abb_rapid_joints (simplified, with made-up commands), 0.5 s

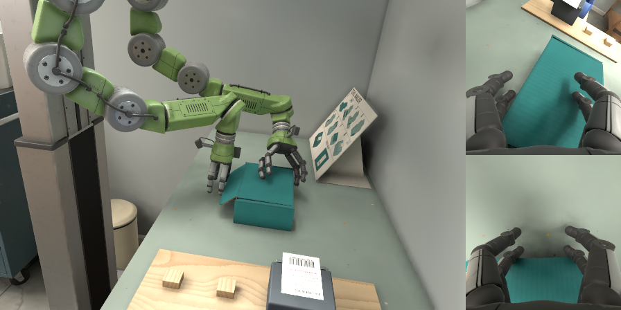R joints -41 -19 60 50 42 -116 -10, 354 56 851, -8 0 -100, 0 100 0, 70, tips 18 -43 147, 18 43 147, -18 43 146, -18 -43 147. L joints 6 -2 53 31 81 -98 45, 554 50 907, 13 -76 -64, -90 -37 25, 99, tips 19 58 147, 18 -58 147, -18 -58 147, -18 60 146. Torso joints 809. Base. Camera 508 -887 1381, -11 91 -41, 99 15 7
T_ROB_R: MoveAbsJ [-41.0,-18.9,59.7,50.1,41.5,-116.1,-10.1], v10, fine, tool0;
T_ROB_R: g_MoveTo 69.9;
T_ROB_R: Set_thumb [18.1,-43.0,146.6];
T_ROB_R: Set_index [18.4,42.9,146.6];
T_ROB_R: Set_middle [-18.4,43.2,146.4];
T_ROB_R: Set_ring [-18.4,-43.1,146.7];
T_ROB_L: MoveAbsJ [5.5,-2.3,52.7,31.4,80.7,-97.8,45.1], v10, fine, tool0;
T_ROB_L: g_MoveTo 99.4;
T_ROB_L: Set_thumb [18.8,57.5,147.0];
T_ROB_L: Set_index [18.4,-57.9,146.6];
T_ROB_L: Set_middle [-18.4,-57.8,146.7];
T_ROB_L: Set_ring [-18.4,60.1,146.0];
Set_torso [809.3];
Set_base [0.0,0.0,0.0];

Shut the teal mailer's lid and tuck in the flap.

T_ROB_R: MoveAbsJ [-39.5,-16.5,58.7,48.8,41.5,-115.6,-11.9], v30, fine, tool0;
T_ROB_R: g_MoveTo 70.0;
T_ROB_R: Set_thumb [18.1,-42.4,146.6];
T_ROB_R: Set_index [18.4,42.9,146.9];
T_ROB_R: Set_middle [-18.4,43.3,146.4];
T_ROB_R: Set_ring [-18.4,-42.8,146.3];
T_ROB_L: MoveAbsJ [4.5,0.1,55.2,25.8,79.9,-96.1,64.1], v50, fine, tool0;
T_ROB_L: g_MoveTo 100.0;
T_ROB_L: Set_thumb [19.1,57.9,147.4];
T_ROB_L: Set_index [18.4,-58.2,146.6];
T_ROB_L: Set_middle [-18.4,-58.1,146.7];
T_ROB_L: Set_ring [-18.4,58.0,146.8];
Set_base [0.0,0.1,0.0];
